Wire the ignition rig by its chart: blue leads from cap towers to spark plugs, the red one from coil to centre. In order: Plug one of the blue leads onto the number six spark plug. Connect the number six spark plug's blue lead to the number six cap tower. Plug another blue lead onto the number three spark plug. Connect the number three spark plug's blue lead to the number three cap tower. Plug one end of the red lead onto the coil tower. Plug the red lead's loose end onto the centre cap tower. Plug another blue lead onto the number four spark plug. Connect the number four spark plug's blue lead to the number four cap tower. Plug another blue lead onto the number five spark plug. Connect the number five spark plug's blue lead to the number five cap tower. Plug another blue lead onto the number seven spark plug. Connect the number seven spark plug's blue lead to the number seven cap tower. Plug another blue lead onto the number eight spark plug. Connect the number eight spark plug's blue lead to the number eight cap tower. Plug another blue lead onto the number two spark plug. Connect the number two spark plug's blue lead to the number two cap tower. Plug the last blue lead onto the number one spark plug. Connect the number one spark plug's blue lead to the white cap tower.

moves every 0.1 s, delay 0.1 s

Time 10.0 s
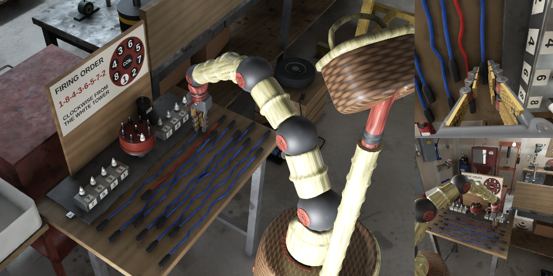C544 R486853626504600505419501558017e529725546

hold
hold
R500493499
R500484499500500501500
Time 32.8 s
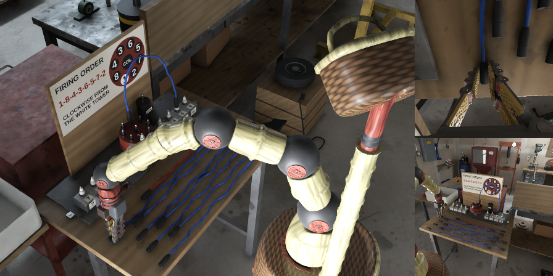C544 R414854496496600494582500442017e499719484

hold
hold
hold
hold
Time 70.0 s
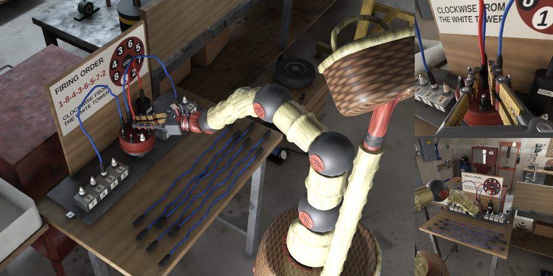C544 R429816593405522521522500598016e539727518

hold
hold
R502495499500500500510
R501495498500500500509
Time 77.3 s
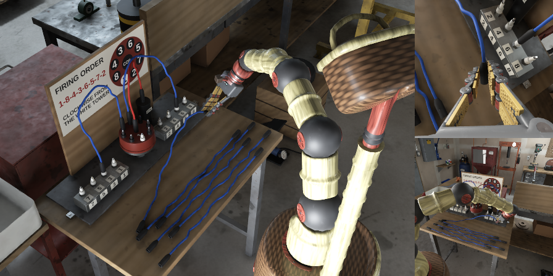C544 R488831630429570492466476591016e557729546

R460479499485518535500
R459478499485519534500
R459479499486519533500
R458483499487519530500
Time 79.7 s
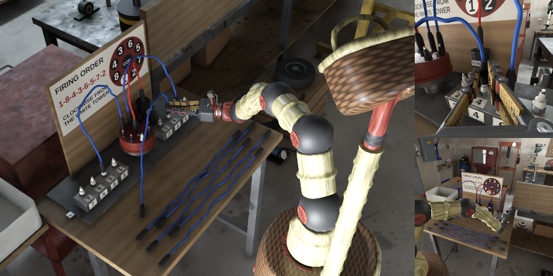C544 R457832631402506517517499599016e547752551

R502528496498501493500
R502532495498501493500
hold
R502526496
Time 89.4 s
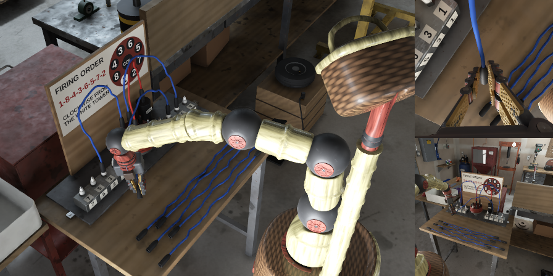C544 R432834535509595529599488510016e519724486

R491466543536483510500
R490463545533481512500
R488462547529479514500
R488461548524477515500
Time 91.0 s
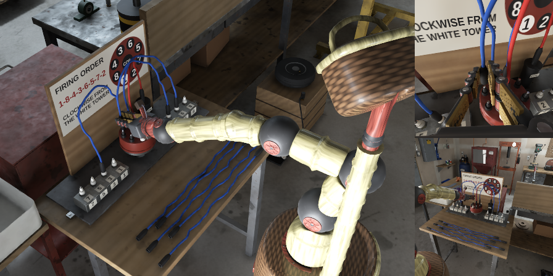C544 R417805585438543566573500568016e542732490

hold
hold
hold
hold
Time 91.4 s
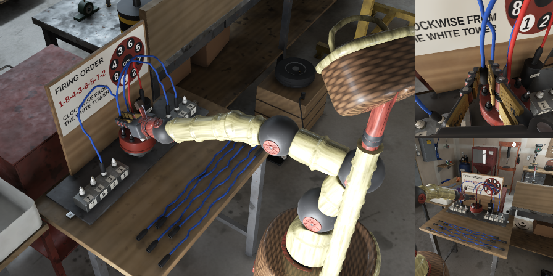C544 R416805585438543566573500568016e542732490

R501505499501500501500
R500513500
R500518500501499500500
R501517500501499500500
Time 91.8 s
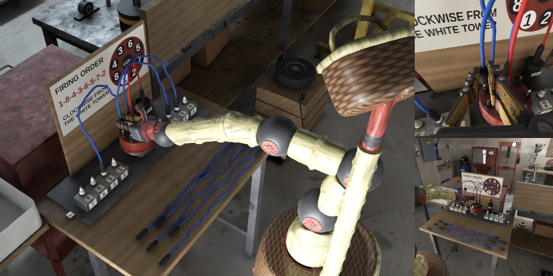C544 R416811585438542566573500569016e540733491

R502516499
R502516499500500500500
R503519498498500499500
R503525498497500497500
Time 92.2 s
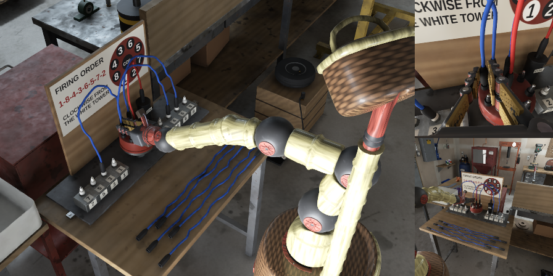C544 R416815585437541566573500569016e538735492

R504527497496500496500
R505532496495500495500
R506533496
R506527496
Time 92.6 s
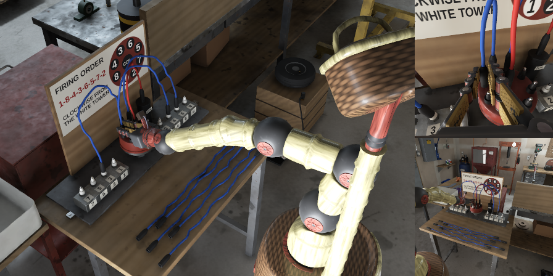C544 R416816585438541567573500568016e537736492

R505521497496499496500
R503512498497499497500
R502504499498499498500
R501497500499499499500
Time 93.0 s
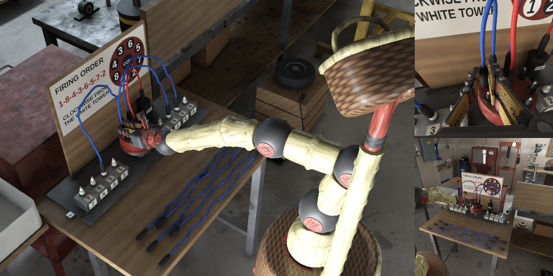C544 R416816585438541566573499569016e538736492

R501495500
hold
hold
R501495499500500501510
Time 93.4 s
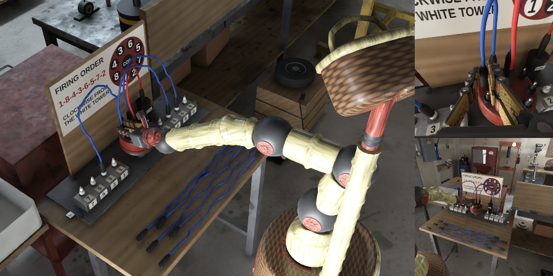C544 R416816585437542566572500569016e538735492

R501495499500500501509
hold
hold
hold
hold
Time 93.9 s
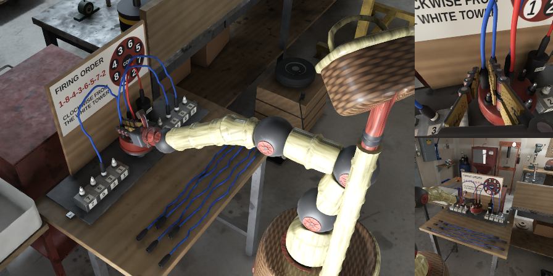C544 R416815585437541566572500569025e539734491

R502500499
R505492496
R511484489
R524482476
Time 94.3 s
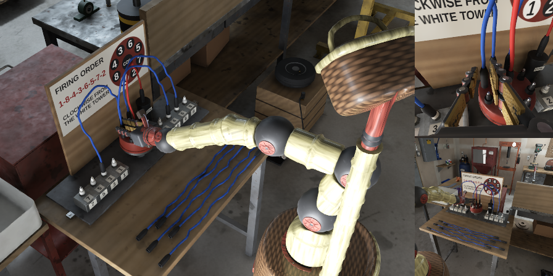C544 R418812583437541566572500569025e541732490

R535488462499502500500
R537497450496506500500
R530504443492511501500
R518515442486518502500
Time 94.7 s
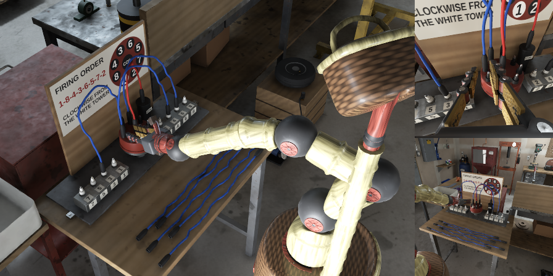C544 R432810562443545569579506561025e552723480

R509523444482523502500
R505527445479525501500
R506528445476526500500
R507525446474526500500
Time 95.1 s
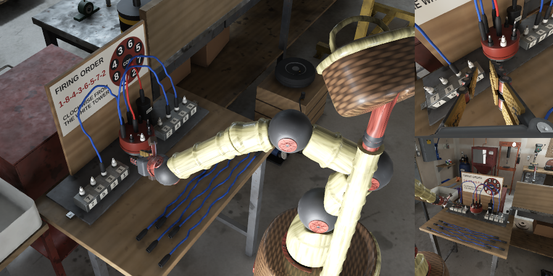C544 R434819543463561570593520531025e543714477

R507524447472526500500
R506523449470526500500
R505522451468525499500
R504521453466524499500
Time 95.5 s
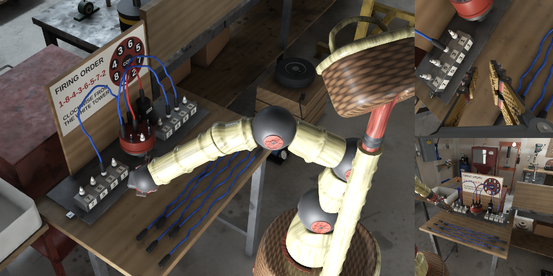C544 R436829522485585551596524488025e533710476

R504520454466523499500
R504518457466522500500
R504516460468520500500
R503512469474516500500
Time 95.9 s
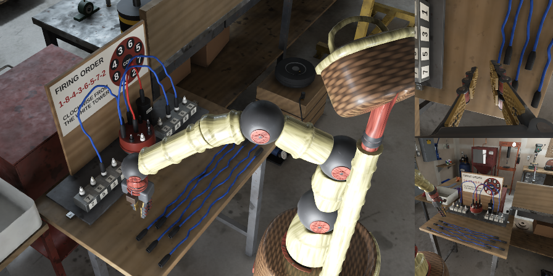C544 R437837502496600507585507449025e527709479

R502508478481511500500
R501503489489506500500
R501500496
hold
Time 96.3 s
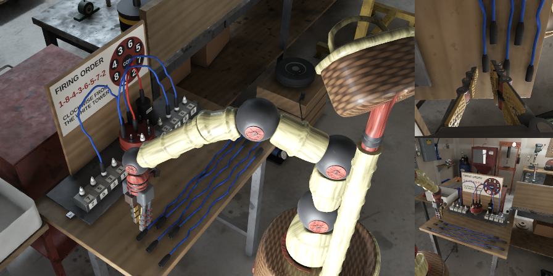C544 R437839498496600495581500442025e525710482

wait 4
R501499501
hold
Re486484503
R501498501
hold
hold
R502507500
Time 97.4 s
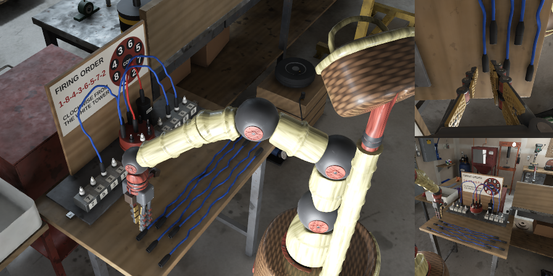C544 R437839498496600495581500442025e525710482

R503516500
R503525500
R502526500499499501500
R502525499
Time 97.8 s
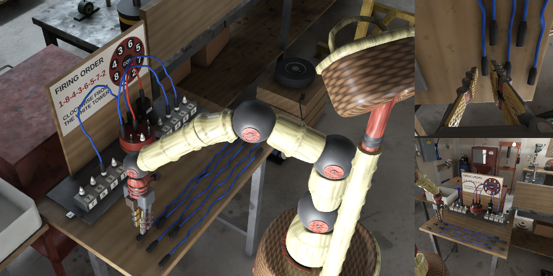C544 R438846498496600495581500442025e521713483

R501518499
R501509500
R502502500
hold
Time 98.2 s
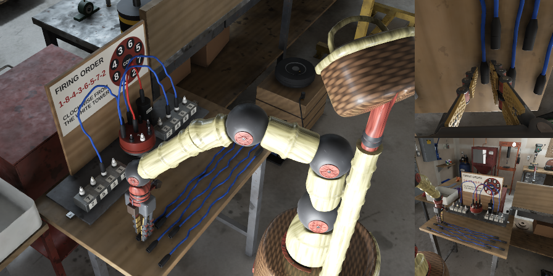C544 R438853498496600494582500442025e519716483

hold
hold
R501499501500500500475
hold
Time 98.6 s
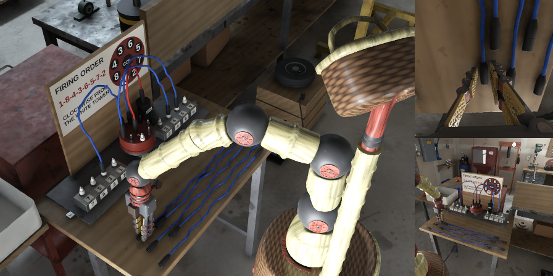C544 R438853498496600494582500442025e519716483

hold
R501498500
hold
hold
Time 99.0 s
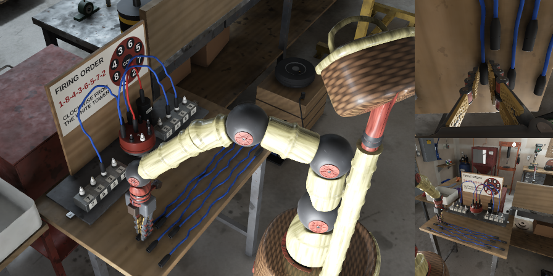C544 R438853498496600494582500442017e519716483

hold
hold
hold
hold
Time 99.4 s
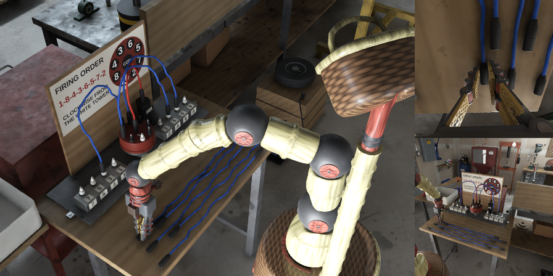C544 R438853498496600494582500442016e519716483

R501493501
R500484501501500500500
R495474506506495499500
R487468513514488497500
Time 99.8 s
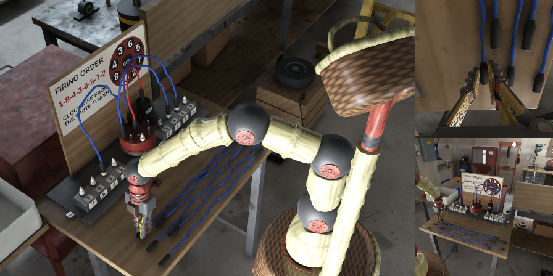C544 R437848499496600497583501444016e521713482

R478469521523483495500
R472475526529480494500
R469480528533479494500
R468480529535480495500
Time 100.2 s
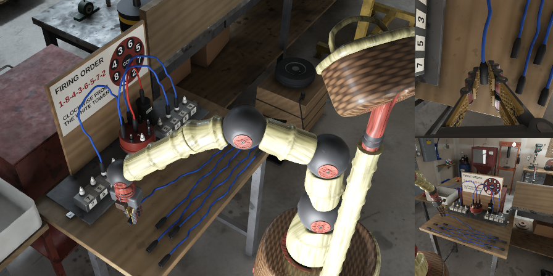C544 R427838508501595531595509470016e515714477

R469480529536481496500
R468478528537482497500
R468479528538482498500
R467478528538483499500
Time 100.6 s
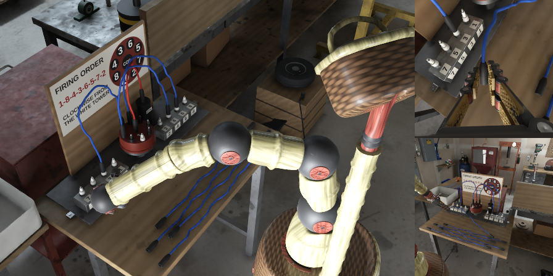C544 R414831520492569572599511500016e506722470

R468479528537482500500
R466477528537482502500
R467481528535482503500
R467486530531482504500
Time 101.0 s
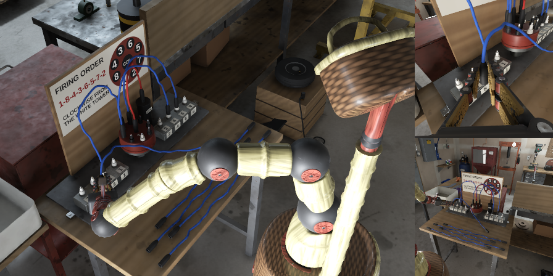C544 R400823531473528592596504527016e500734469

R473497527523485504500
R483508522513491502500
R492510514
R498505506
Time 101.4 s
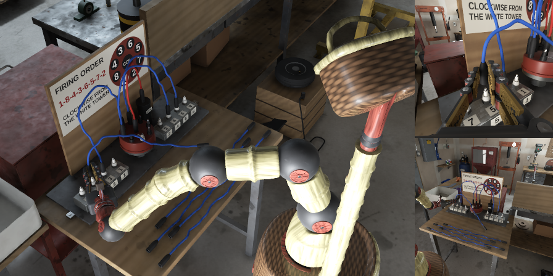C544 R391825540459507591591500541016e495745473

Re500512501
R502499500
hold
hold
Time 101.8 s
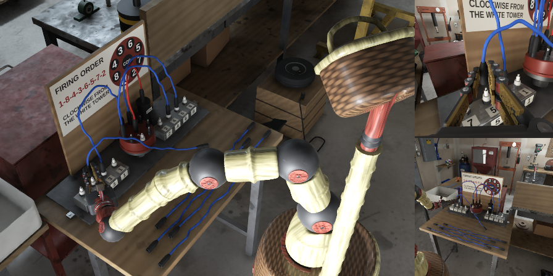C544 R391825540459508591591500541016e495746474

hold
hold
hold
R503504502500499500500
R505510502499498499500
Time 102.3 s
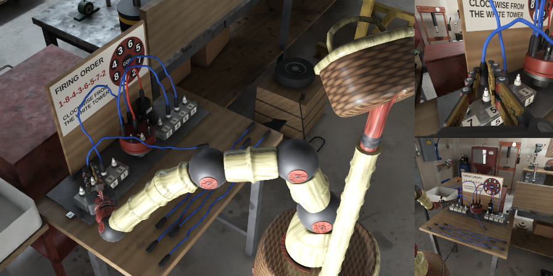C544 R391825540459508591591500541016e495746474

R505514502
R502513501
R501514500
R501515500499500499500
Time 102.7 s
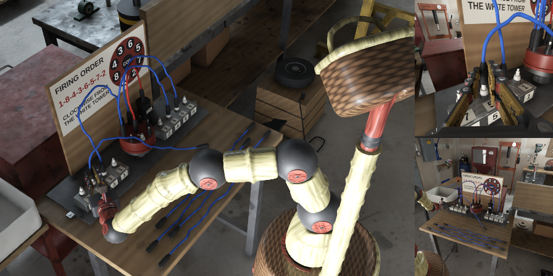C544 R392831541458508590591500542016e494749474

R503519501497500498500
R504523501496500497500
R505528500495500497500
R506532500494500496500
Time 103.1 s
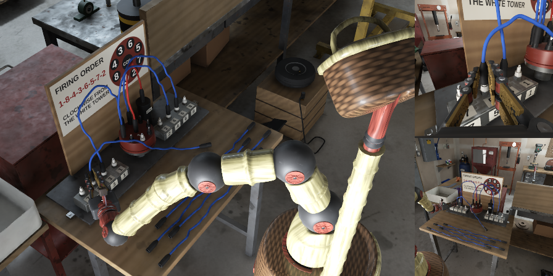C544 R392833540458508590591500542016e493751474

R506532500494499495500
R506527500
R506520501495499496500
R504511501497500496500
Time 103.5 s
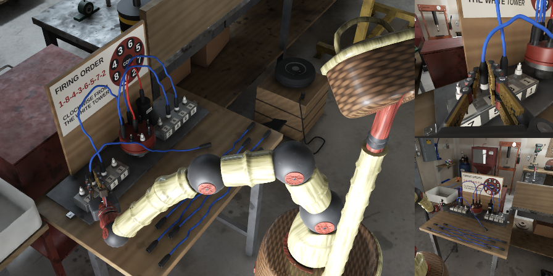C544 R392834541458508590591501542016e492752475

R503503501499500497500
R503496501500500499500
R503494501
hold
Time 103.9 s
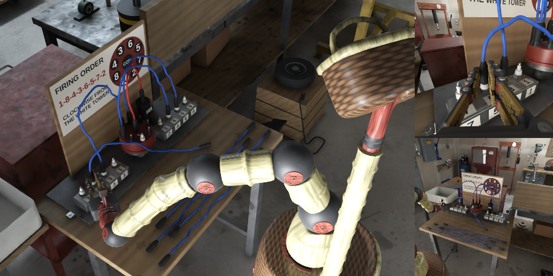C544 R392834541458508590591499542016e493750474

hold
R503494501500500500510
R503494501500500500509
hold
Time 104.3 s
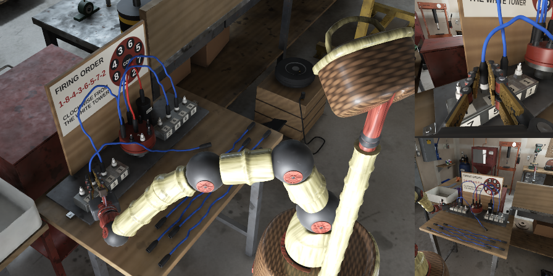C544 R392834541458509590590499543016e494750474

hold
hold
hold
R502498496
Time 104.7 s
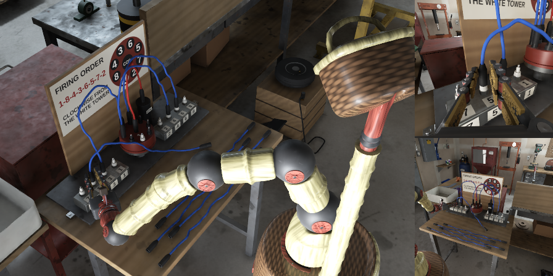C544 R393832541458509590591499542025e494749474

R506493488
R514485480498502503500
R523475477495504507500e516483487
R529475488489509513500e518481491
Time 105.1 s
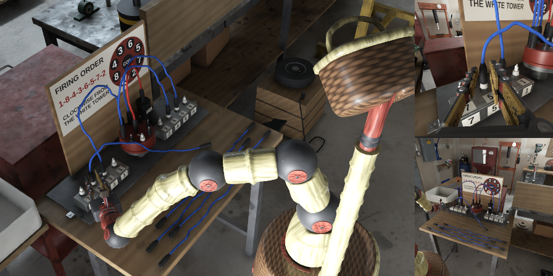C544 R396829535459509591591502541025e498744470

R533481507483515521500e515484500
R533488523480520527500
R533493528480522529500
R533492528481523530500
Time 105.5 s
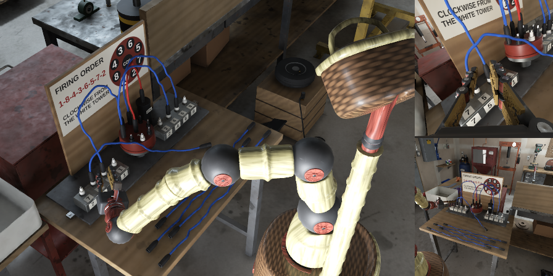C544 R408823538474520594591536518025e505737472

R533491526483523531500
R533490525484524531500
R532492525485525530500
R531492525486526530500
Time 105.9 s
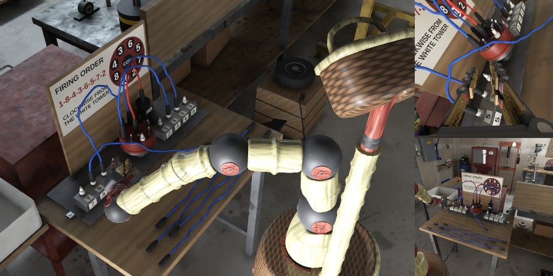C544 R423820549495537593562574474025e511731476

R531494525488527529500
R530495524489528529500
R531498524490529529500
R530498523491529528500
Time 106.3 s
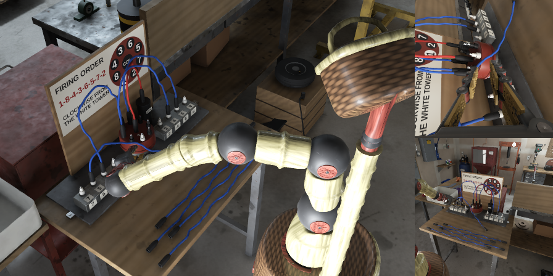C544 R433818557509550586519584449025e516728482

R530500523491530527500
R530501523492531527500
R530503523493532526500
R529504523494532525500
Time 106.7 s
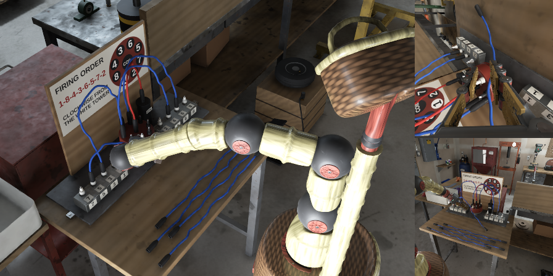C544 R445819566521566573464574443025e521725488

R529505522495533524500
R529507522495534523500
R528508522495535522500
R528509522496535521500
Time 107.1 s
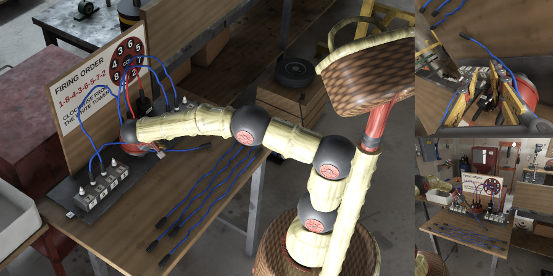C544 R456822575527578556421551467025e524725496

R528511521496536520500
R528512520497536519500
R527512520497537518500
R527512520497537517500
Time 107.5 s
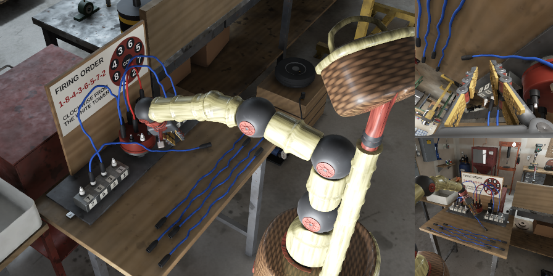C544 R467827584528589537404525511025e528726503

R526511521497538516500
R527512520497538515500
R527513520497538515500
R526512519497537514500
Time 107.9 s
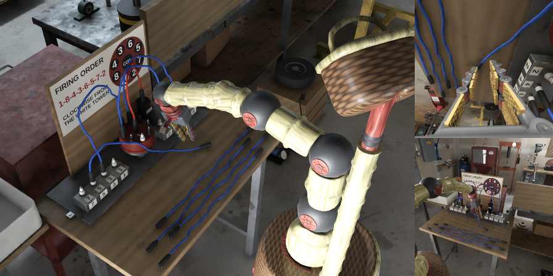C544 R479834593521596517424505565025e533727512

R524510518497536512500
R521508515497531510500
R515506511498524507500
R509503506499515504500
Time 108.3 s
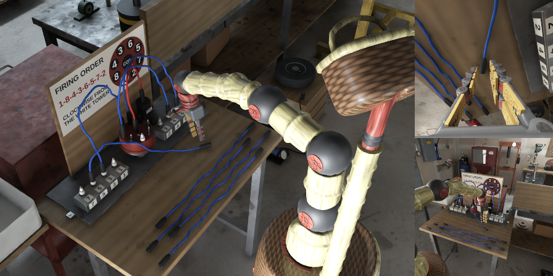C544 R487838600512599505459500591025e537729519

R504500501
hold
hold
Re502514497
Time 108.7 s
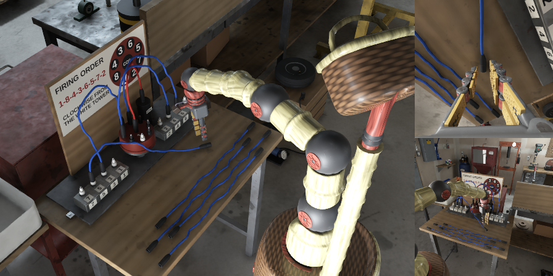C544 R488838601511599504465500593025e538729519

hold
Re501512498
R501499499
R501507498
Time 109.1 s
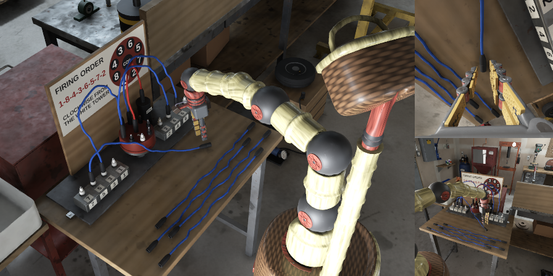C544 R488838601511599504464500593025e538732519

R500516498
R501525497
R501528497500499500500
R503525498
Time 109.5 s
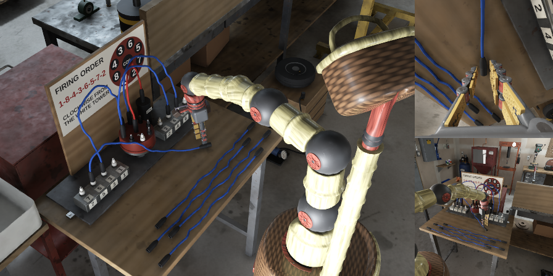C544 R488848600512599504464500593025e537735520

R502518499
R502508499
hold
hold
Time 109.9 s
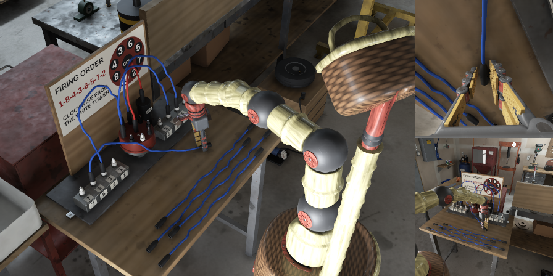C544 R488853600511599504463500593025e536737521

R501498499
hold
R500499498
hold
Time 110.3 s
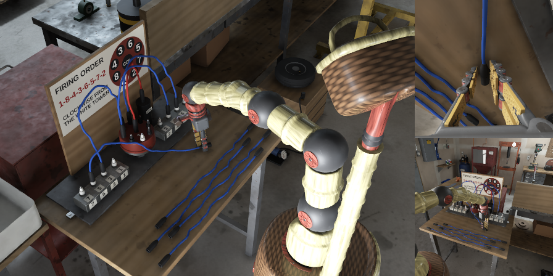C544 R488853600511599504463500593025e536737521

hold
R501498498
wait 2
R501498499500500500475
hold
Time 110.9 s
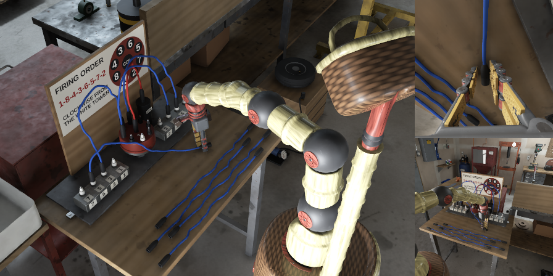C544 R488853600511599504463500593025e536737521

hold
hold
hold
hold
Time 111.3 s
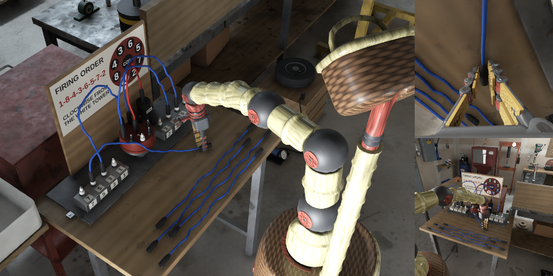C544 R488853600511599504463500593017e536737521

hold
hold
hold
hold
